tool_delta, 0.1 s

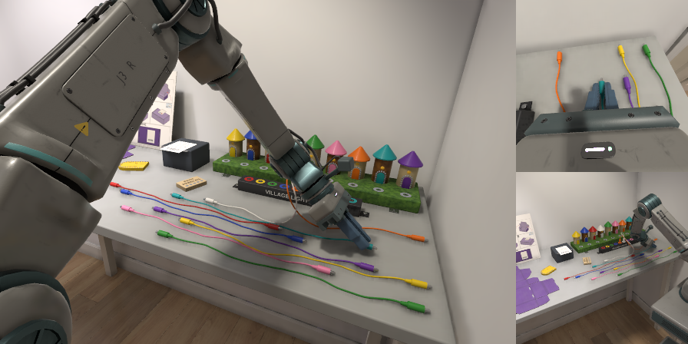R 224 351 496, 68 64 -35, -45 -1 -89, 10. Base. Camera 1228, 1 38 92, 100 -3 0

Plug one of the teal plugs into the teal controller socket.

R527498473495487505490 B500500500
